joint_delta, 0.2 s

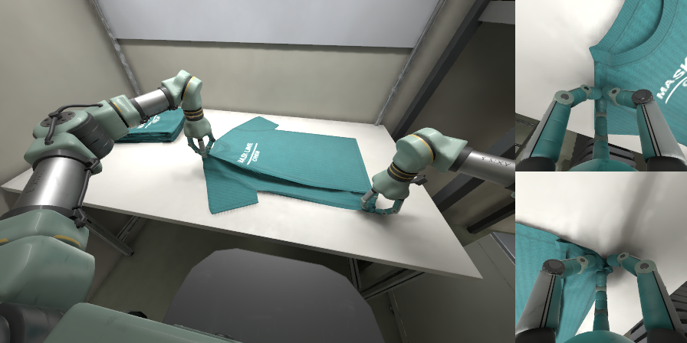R joints 95 52 -102 101 -118 97 31, 497 -296 14, 0 0 -100, -98 21 0, 20, tips 0 -18 144, 16 9 146, -14 9 144. L joints 93 42 -88 75 -128 117 -36, 580 317 80, -1 0 -100, 87 -50 -1, 1, tips 0 10 143, 6 -4 142, -7 -4 143. Torso joints 253. Base. Camera 105 16 492, 70 13 -70, 19 -98 0

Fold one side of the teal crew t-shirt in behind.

R496499498498500498500519t500490503i506504501m490505503 L500499500499500500499522t500477484i474516476m528516475 B500500500
